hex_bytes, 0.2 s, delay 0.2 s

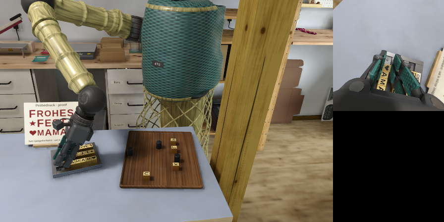R -320 566 699, -45 87 -21, -40 1 92, 21. Base. Camera 1460, 2 47 88, 100 -4 0

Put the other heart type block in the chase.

7F8800808800800800FF9800800800
